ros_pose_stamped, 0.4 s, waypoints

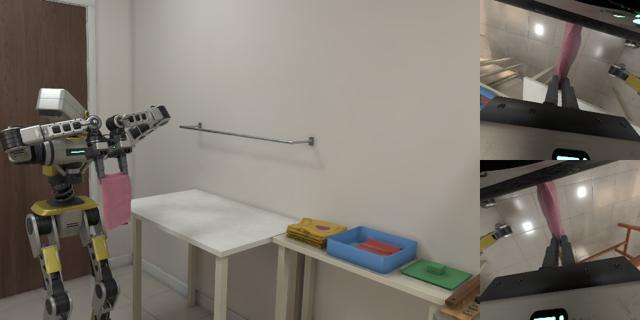R 431 -53 301, 33 0 -94, 94 0 33, 8. L 430 50 303, 34 0 -94, -94 0 -34, 8. Base. Camera 2001 -822 649, -71 69 -16, 69 72 4
right_pose: {position: {x: 0.4314, y: -0.0525, z: 0.3013}, orientation: {x: 0.698, y: 0.696, z: 0.119, w: 0.118}}
right_gripper: {position: 0.0076}
left_pose: {position: {x: 0.4300, y: 0.0499, z: 0.3028}, orientation: {x: -0.698, y: 0.695, z: -0.121, w: 0.122}}
left_gripper: {position: 0.0084}
base: {forward: 0.0000, left: 0.0000, turn_left: 0.000}

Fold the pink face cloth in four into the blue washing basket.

right_pose: {position: {x: 0.4321, y: -0.0517, z: 0.3013}, orientation: {x: 0.700, y: 0.694, z: 0.119, w: 0.122}}
right_gripper: {position: 0.0060}
left_pose: {position: {x: 0.4296, y: 0.0504, z: 0.3023}, orientation: {x: -0.694, y: 0.698, z: -0.123, w: 0.125}}
left_gripper: {position: 0.0066}
base: {forward: 0.0040, left: 0.0000, turn_left: -0.013}
